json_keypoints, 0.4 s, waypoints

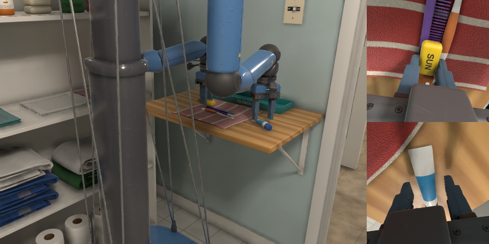R 390 -179 35, 0 0 -100, 82 -57 0, 50. L 390 82 41, 0 0 -100, -100 5 0, 27. Base. Camera -678 -745 447, 70 62 -35, 67 -74 1
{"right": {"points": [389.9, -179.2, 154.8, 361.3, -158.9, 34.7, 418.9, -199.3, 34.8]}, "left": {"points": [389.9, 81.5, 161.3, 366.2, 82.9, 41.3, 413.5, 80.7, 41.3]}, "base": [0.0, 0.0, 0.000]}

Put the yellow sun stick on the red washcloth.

{"right": {"points": [388.9, -177.7, 134.7, 370.7, -165.4, 14.6, 407.0, -191.0, 14.7]}, "left": {"points": [390.2, 82.5, 149.7, 359.0, 84.1, 29.7, 421.3, 81.2, 29.7]}}
